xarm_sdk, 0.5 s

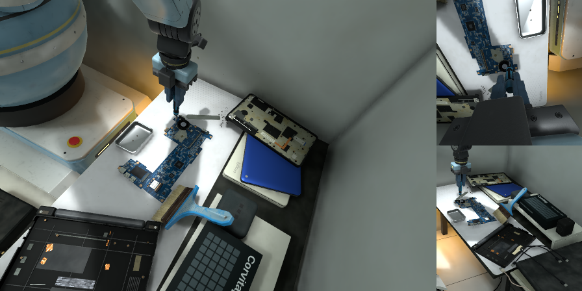R 570 48 138, 0 2 -100, -100 1 0, 17. Camera 796 -333 595, -11 56 -82, 89 43 17
arm.set_servo_cartesian([569.5, 47.7, 138.1, -179.9, 1.2, -90.9])
arm.set_gripper_position(154)

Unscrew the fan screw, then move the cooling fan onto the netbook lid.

arm.set_servo_cartesian([576.4, 51.5, 136.6, -180.0, 1.0, -25.9])
arm.set_gripper_position(0)
